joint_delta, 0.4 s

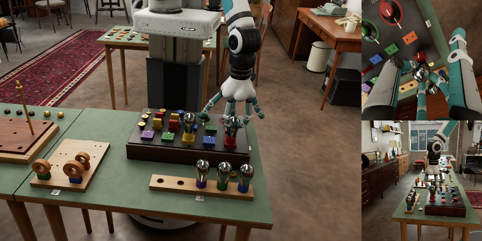R joints -42 47 95 0 37 25, 482 378 167, 1 1 -100, 96 29 2, 35, tips 0 -25 145, 96 -31 143, 15 21 146, -15 21 146, -96 -31 142. Torso joints 813. Base. Camera 1265 424 633, -82 -23 -53, -29 96 3

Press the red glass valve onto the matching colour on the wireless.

R500505501500497501485t500527483i504499497m484476484r516477485l507502504 T499 B500500500
